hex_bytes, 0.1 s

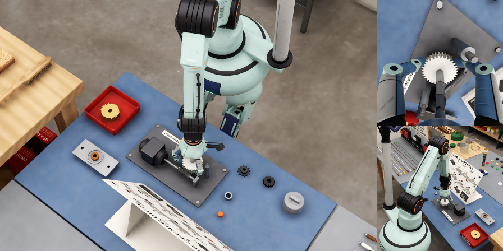R 9 1664 935, 0 100 -1, -60 -1 -80, 64, tips 0 -40 146, 34 20 146, -36 20 146. Base. Camera 1711, 0 84 55, 100 0 0

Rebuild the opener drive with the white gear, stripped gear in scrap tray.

8027FF806800800800B778007B681087183A820797844821800800800
